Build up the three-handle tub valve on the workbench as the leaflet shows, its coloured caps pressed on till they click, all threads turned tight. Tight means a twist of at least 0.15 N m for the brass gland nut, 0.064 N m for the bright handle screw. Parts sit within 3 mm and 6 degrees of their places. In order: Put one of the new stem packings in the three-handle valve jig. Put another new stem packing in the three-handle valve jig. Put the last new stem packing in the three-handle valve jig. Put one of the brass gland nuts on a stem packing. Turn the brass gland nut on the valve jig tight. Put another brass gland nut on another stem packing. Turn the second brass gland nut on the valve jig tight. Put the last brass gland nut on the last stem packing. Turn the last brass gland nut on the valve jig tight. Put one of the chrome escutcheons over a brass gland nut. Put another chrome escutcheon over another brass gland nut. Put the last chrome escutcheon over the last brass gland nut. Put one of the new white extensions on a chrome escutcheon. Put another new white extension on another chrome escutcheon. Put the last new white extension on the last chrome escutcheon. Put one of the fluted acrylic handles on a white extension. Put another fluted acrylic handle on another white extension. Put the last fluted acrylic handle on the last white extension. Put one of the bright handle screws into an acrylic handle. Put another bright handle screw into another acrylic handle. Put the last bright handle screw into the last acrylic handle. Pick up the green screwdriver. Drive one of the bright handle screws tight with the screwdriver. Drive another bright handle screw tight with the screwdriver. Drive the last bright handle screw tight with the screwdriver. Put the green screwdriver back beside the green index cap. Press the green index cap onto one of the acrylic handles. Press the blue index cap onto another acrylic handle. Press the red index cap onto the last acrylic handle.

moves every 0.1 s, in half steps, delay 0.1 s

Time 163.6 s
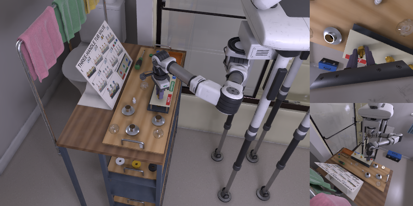C546 R509755504500600500469500595021e573696441

R500500498500610500500
R500500498500608500500
R500500498500608500500
R500500498500610500500
R500500498500610500500
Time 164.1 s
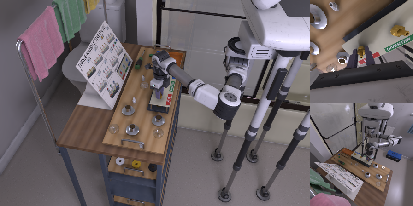C546 R509755504500600500559500580021e571703440

R500500498500610498500e494528499
R500500498500610498500
R500500498500610500500
R500500498500610500500e502490500
R498500498500610500500
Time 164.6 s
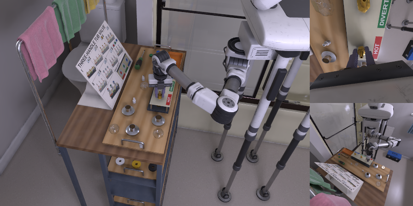C546 R509755504500600500600500497021e570709440

R498500498500608500500
R498500498500608500500
R498500498500610500500e500504500
R498498498500606500500e504478501
R498498498500580500500
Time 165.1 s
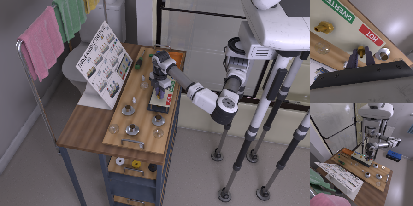C546 R509755504500600500556500417021e570710440

R500498498500550500500
R502500500500524500500
hold
hold
R500500498500502498510
R500500498500502498508
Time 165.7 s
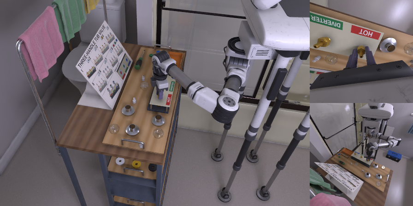C546 R509755504500600500529500404023e571708440

hold
hold
R500498500
R502488500
R502472500
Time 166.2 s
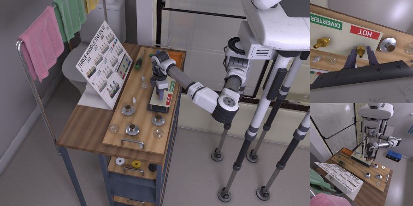C546 R509755504501600500528500404031e570708440

R500446498
R498430489500502500515e511442504
R498452457500510500500e533454496
R496490420500518500500e559470486
R495532404500524500500e564500481
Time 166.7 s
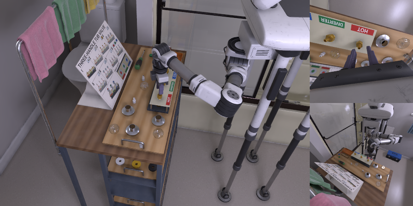C546 R508743501501600500525500403038e573699440

R495554408500526500500
R496564422500526500500
R495562436500522500500
R497550459
R500534480
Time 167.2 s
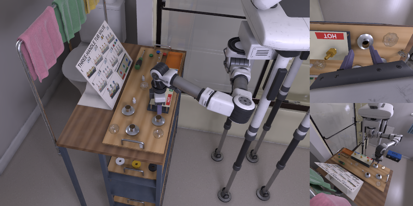C546 R507755479501600501504501400046e585705436

R499518494
hold
R500500500500502500500
hold
hold
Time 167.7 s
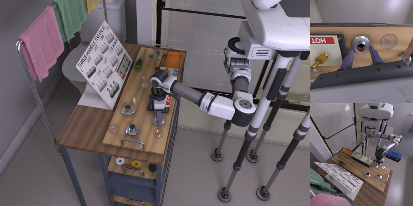C546 R507760477501600500502500400046e586707436

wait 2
R500512500
R500524502500500502500
R500532502
R500530500
R500522500
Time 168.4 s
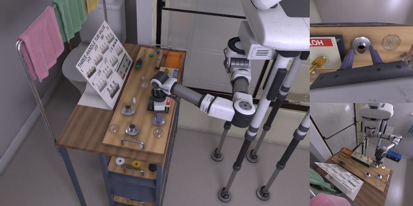C546 R507763477500600500502500400046e587709435

R500512500
hold
hold
R500500500500498500494
hold
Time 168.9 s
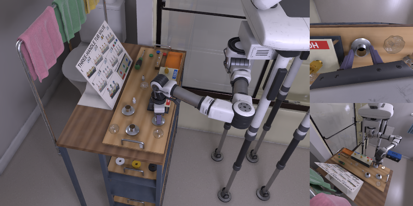C546 R507766477500600500502500400046e587711435

hold
hold
R500498500500502500494
hold
R500500500500500500494
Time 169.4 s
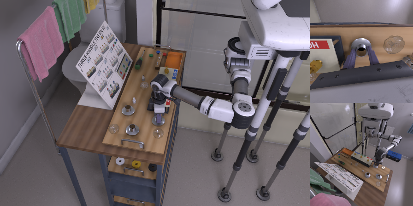C546 R507766477500600500502500400034e587711435

hold
R500500500500500500494
hold
R500500500500500500494
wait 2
R502488500
R502472500
R501446504500502500500
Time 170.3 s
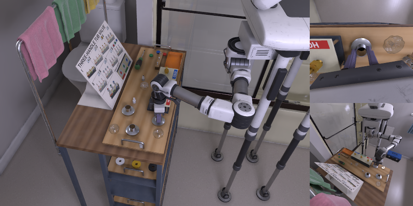C546 R507766477500600500502500400031e587711435

R500424510500506500500
R500410531500510500500
R501408551500516500500
R503418572500518498500
R503432582500518498500
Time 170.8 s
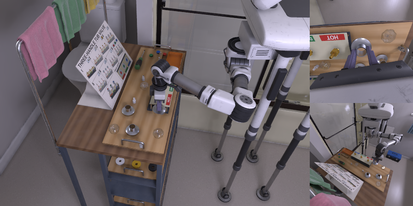C546 R507747483500600500495500400031e584701437

R504454588500518500500
R505474584500516500500
R503498562502510500500
R502512535
R500512512
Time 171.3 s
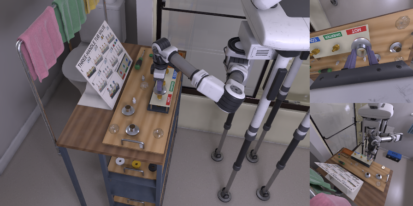C546 R508737502500600500482500402031e573694442

hold
R500500500
hold
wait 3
R500508500498500500500
R500516500
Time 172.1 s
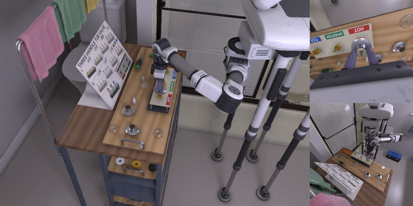C546 R509738504500600501482501402031e572695442

R500520500
R500520500
R500526500
R500534500
R500538500
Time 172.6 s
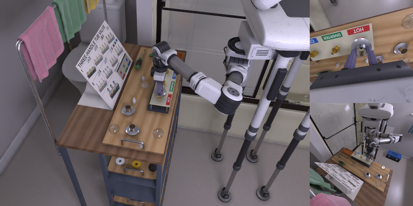C546 R509743504500600500481500402031e572697441

R500536500
R500530500
R500524500
R500514500
hold
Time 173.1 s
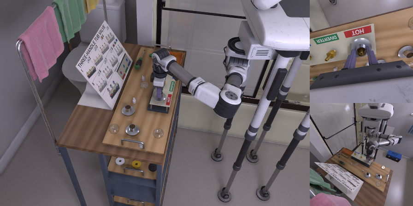C546 R509752504500600500481500402031e571701440

hold
R500502500500500500513
hold
hold
hold
R500492500
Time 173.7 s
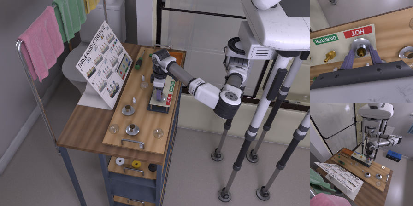C546 R509753504500600500482500402044e571702440

R500480500
R497462495
R490440488
R477448469500492500503
R459482446500480500500
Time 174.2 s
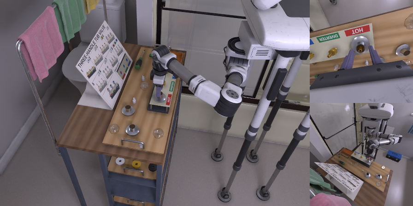C546 R508746503500600500482500402044e572698441

R445518425500470498500
R438532415500468500500
R436534415500470500500
R436534415498470500500
R434534415498470500500
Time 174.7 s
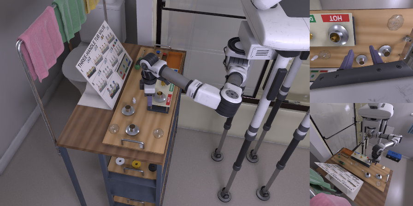C546 R495747485501600500504500400047e571700441

R434534415498470502500
R439532420500472502500
R449532432500474502500
R462530452500480500500
R477528471
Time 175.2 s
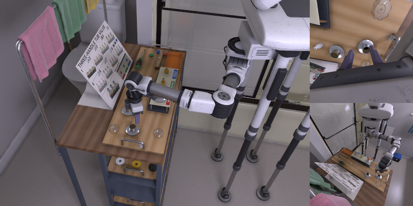C546 R479755465501600500529500404047e566704442

R488520488498498502500
hold
R500504500
hold
hold
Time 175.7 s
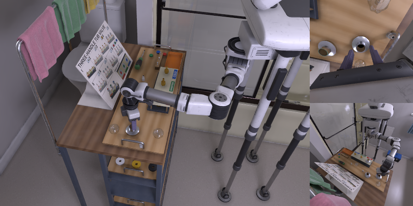C546 R476759461500600499533499405047e564706443

hold
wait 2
R500500500500504500500
R500502500500510500500
R500508500500518500500
R500512502500526500500
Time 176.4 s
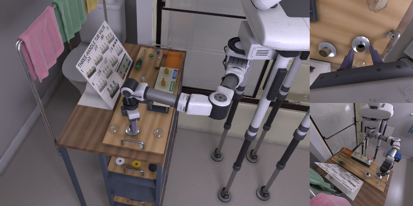C546 R476759461500600499528499404047e564706443

R498514502502532500500
R498514502502530500500
R500520500500520500500
R500524500
R500520500
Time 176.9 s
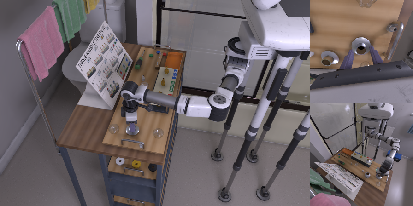C546 R476764461500600500507500400047e564708443

R500510502
R500504500
hold
R500500500500500500494
hold
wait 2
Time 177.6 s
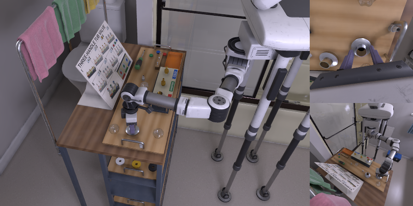C546 R476766461500600500507500400047e564710443

hold
R500500500500500500494
hold
R500500500500500500494
hold
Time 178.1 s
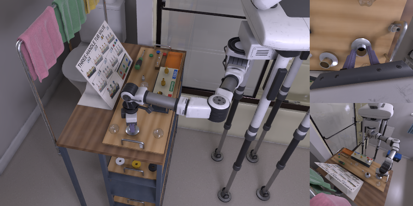C546 R476766461500600500507500400031e564710443

R500500500500500500494
hold
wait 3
R500490500
R504476503
R511456518500502500500
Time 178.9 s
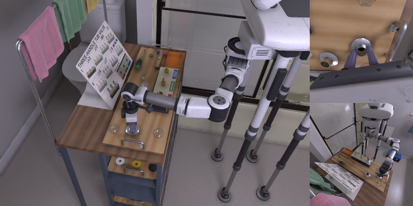C546 R476765461500600500507500400031e564709443

R521444538500504500500
R532440561500506500500
R541444575500508500500
R546448582500510500500
R548448584502510498500
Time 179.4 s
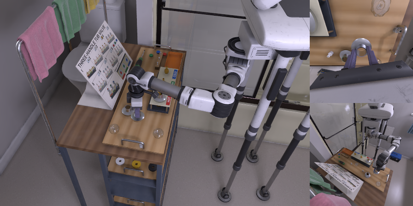C546 R483751475500600499502499400031e566703442

R546448584502510498500
R546450584502510498500
R547456586500510498500
R549462588500510498500
R550474593500510500500
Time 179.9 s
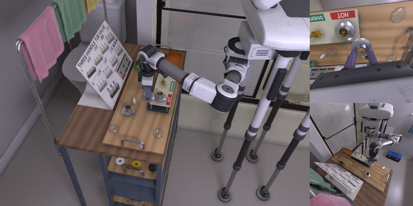C546 R495740496501600500493500400031e567695443

R552484593502510500500
R552492595502510500500
R550494593500510498500
R547496588500510498500e469476523
R541502577500510500500e472480521
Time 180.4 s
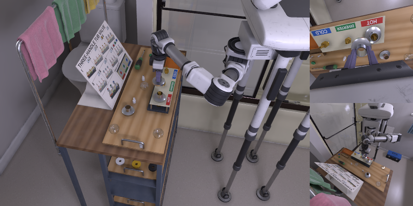C546 R508736519501600499485500401031e562691447

R529510552502506500500
R515516527
R504512509
R502504502
hold
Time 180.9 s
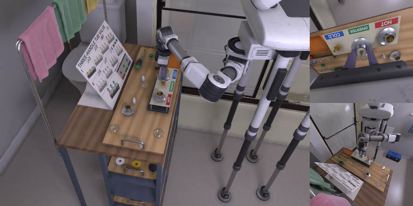C546 R514739529501600500481500402031e557689451

hold
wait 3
R500508500
R500514500
R500520500
R500520500
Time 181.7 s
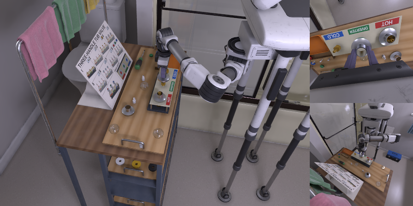C546 R514740529501600500481500402031e557689450

R500526500
R500534500
R500538500
R500538500
R500530500
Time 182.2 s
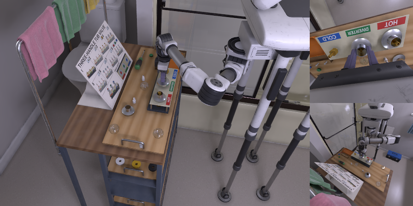C546 R514748529501600500481500402031e556693450

R500524502
hold
R500504500
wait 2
R500502500498500500513
hold
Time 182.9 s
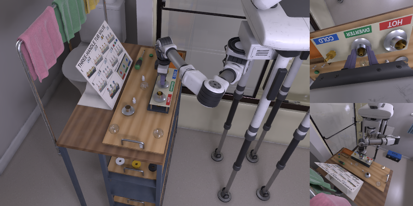C546 R514752529501600500481501402031e556695449

hold
hold
hold
R500500500
R500492500
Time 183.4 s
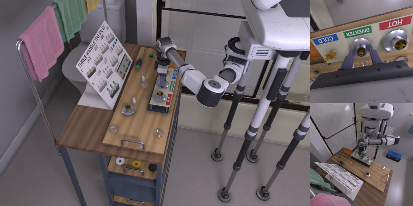C546 R514753529501600500481500402044e555695450

R500480500
R495462495
R488440490
R468448474500494500503
R442484453500490500500
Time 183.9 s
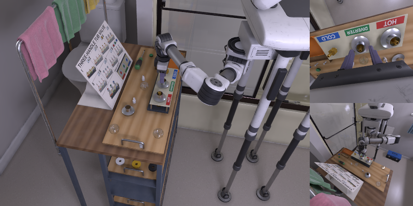C546 R512745528501600500481500402044e556692450

R422518435500486500500
R415532430500484500500
R415532430500484502503
R415532432500486502500
R415532432500486502500
